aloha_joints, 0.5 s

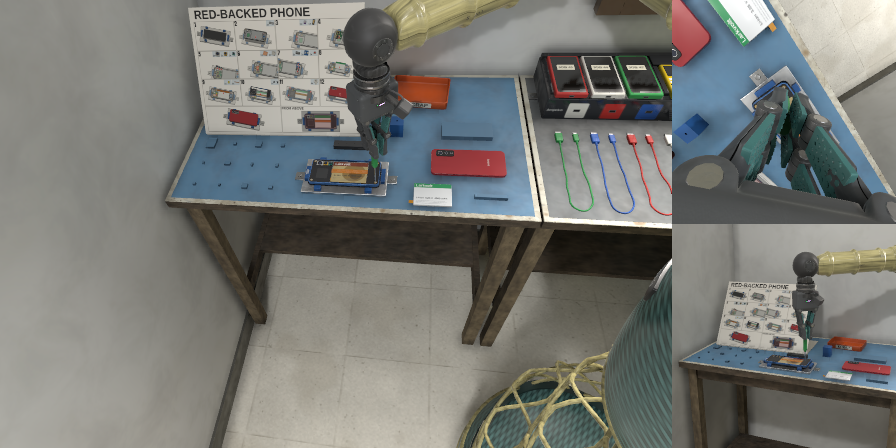R joints 92 35 87 106 91 88 -93, 709 -55 963, 0 0 -100, 28 96 0, 6. Torso joints 653. Base. Camera 271 425 1585, 46 -37 -81, -72 -69 -9
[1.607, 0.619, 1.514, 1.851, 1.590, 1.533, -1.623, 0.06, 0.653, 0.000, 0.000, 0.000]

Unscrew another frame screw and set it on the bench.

[1.607, 0.619, 1.515, 1.851, 1.588, 1.536, -0.590, 0.00, 0.652, 0.000, 0.000, 0.000]
